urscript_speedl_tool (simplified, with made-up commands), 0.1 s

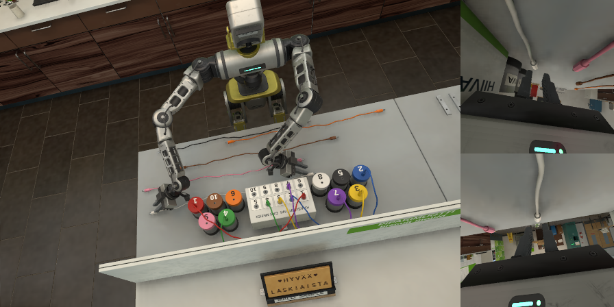R -572 1308 489, -75 62 -25, 32 0 -95, 21. L 120 1311 627, 79 62 -6, 7 0 100, 21. Base. Camera 1351, -15 86 49, 99 17 0

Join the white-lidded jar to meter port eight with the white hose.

right: speedl(in_tool([0.022, 0.010, 0.083, 0.00, 0.00, 0.00]), a=5)
right: rq_move(205)
left: speedl(in_tool([0.019, -0.013, 0.083, 0.00, 0.00, 0.00]), a=5)
left: rq_move(173)
set_base([0.000, 0.000, 0.00])
